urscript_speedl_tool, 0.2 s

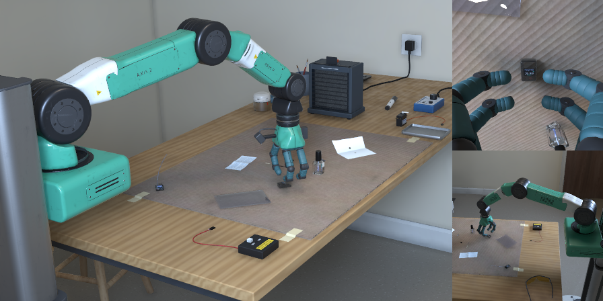R 134 730 1854, 0 100 0, -31 0 95, 35, tips 18 -25 131, 18 25 130, -18 25 131, -18 -25 131. Camera 752, -1 33 94, 100 4 0

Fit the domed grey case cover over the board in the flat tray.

speedl(in_tool([-0.003, 0.002, 0.003, 0.00, 0.00, 0.00]), a=5)
rq_move(185)
set_thumb([0.000, 0.000, 0.000])
set_index([0.000, 0.000, 0.000])
set_middle([0.000, 0.000, 0.000])
set_ring([0.000, 0.000, 0.000])
